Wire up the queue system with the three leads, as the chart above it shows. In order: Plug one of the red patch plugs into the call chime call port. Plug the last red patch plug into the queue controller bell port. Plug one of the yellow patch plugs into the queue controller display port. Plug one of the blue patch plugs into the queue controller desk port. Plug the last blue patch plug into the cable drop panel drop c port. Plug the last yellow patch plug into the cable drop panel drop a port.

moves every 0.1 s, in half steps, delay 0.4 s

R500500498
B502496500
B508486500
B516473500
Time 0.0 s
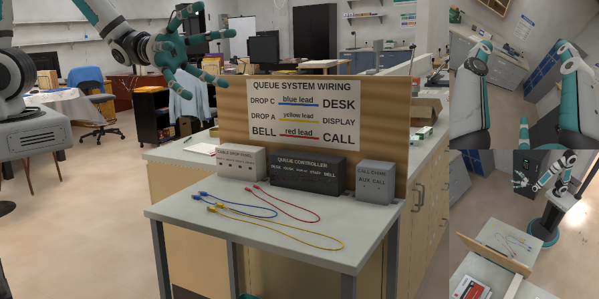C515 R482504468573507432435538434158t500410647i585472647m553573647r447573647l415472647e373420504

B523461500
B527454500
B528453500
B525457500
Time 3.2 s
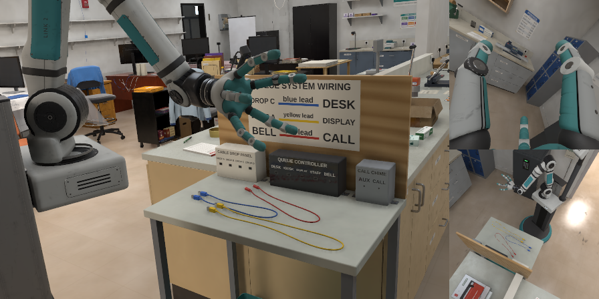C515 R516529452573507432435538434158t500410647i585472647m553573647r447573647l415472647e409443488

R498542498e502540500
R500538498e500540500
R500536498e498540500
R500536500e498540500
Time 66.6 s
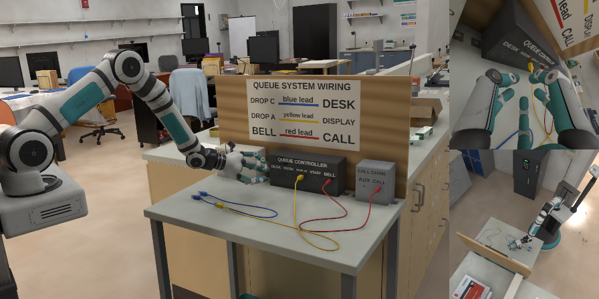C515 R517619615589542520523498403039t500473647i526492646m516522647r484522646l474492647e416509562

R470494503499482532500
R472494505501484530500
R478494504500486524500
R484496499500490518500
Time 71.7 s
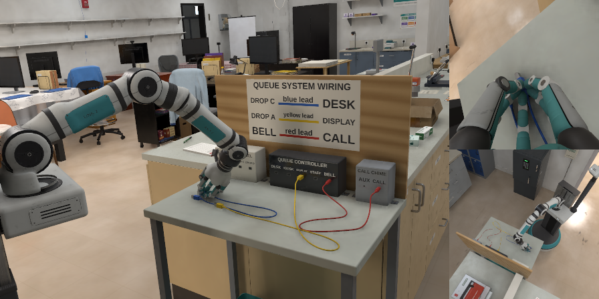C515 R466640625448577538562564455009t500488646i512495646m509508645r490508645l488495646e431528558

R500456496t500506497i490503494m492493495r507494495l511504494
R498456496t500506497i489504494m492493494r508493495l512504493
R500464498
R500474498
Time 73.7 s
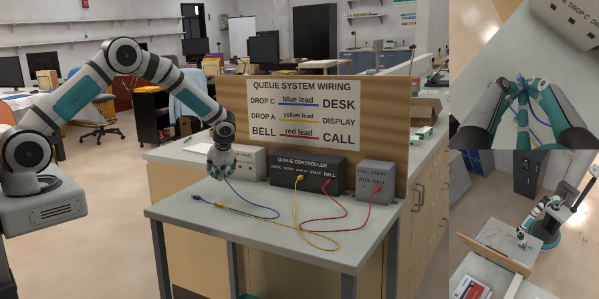C515 R482623623490588547562542434007t500490645i512496646m509509645r491509645l488496646e421505551

R522500496497520468500
R522500496499522468500
R522502496499522468500
R522504496499520468500
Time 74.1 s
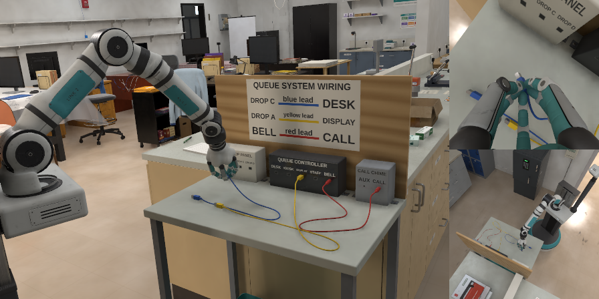C515 R488623622518588544557528423007t500490645i512496646m509509645r491509645l488496646e415499551

R522504498499518468500
R522504496501518466500
R522504496501518466500
R524504498501518466500
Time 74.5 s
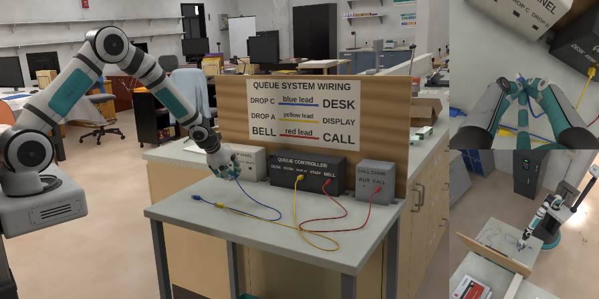C515 R494623621544581538549514414007t500490645i512496646m509509645r491509645l488496646e412497554

R524504498501518466500
R524504498501516466500
R526504500503516466500
R528506499505516465500
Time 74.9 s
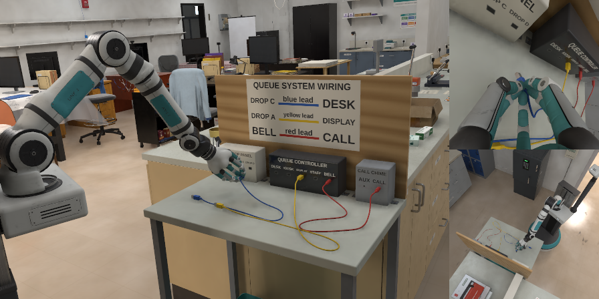C515 R500624621568567531539503408007t500490645i512496646m509509645r491509645l488496646e411500559

R528508501505514465500
R528508501505514465500
R530508501507514465500
R535508505507514467500
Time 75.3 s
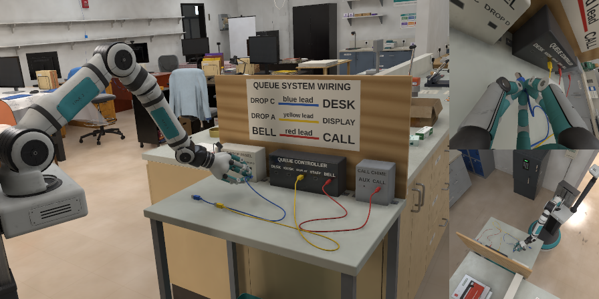C515 R506624621586547522527496404007t500490645i512496646m509509645r491509645l488496646e413508566

R537510507509512469500
R539512511510510473500
R539512514510508481500
R532510515509504487500
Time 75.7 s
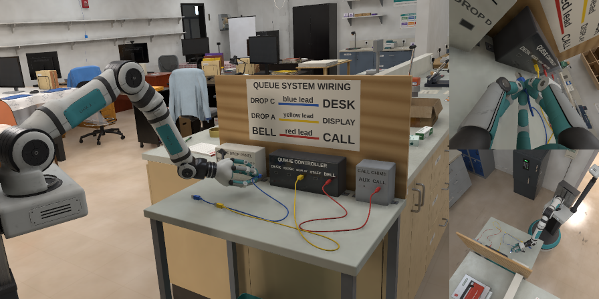C515 R513626622596523514515495401007t500490645i512496646m509509645r491509645l488496646e416522573

R521508514507500491500
R511504509
hold
hold
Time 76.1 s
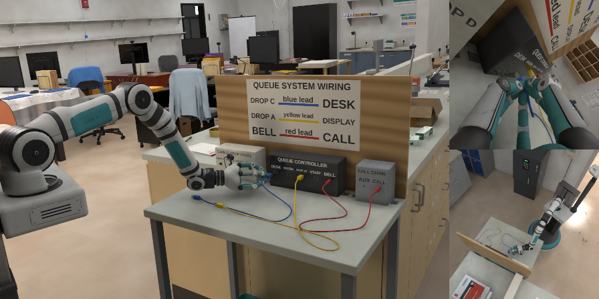C515 R522628625600505507507500400007t500490645i512496646m509509645r491509645l488496646e420539577

hold
R502496504502500500500
R507494509502502500500
R507496509
R507496507
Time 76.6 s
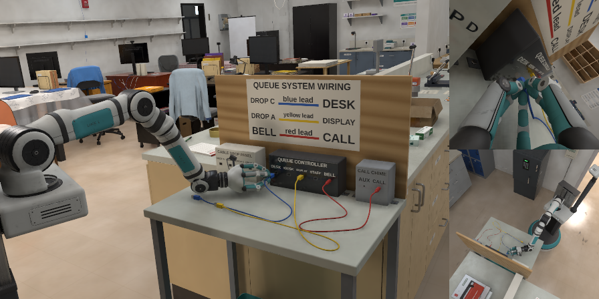C515 R524629627600502508508502400007t500490645i512496646m509509645r491509645l488496646e421545578

R507498505
R505498506
R503498506
R503496510i489503493
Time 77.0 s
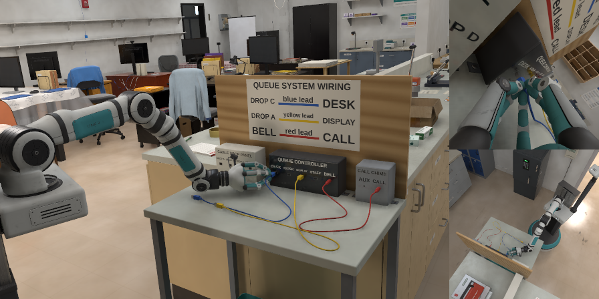C515 R525629629600502507507503400007t500490645i512496646m509509645r491509645l488496646e420547578

R505496514m492492494
R505496516
R505496516t500502499i492502496m493494496r506495496l509502495
R506496520t500501499i494501497m494495497r505495497l507501496
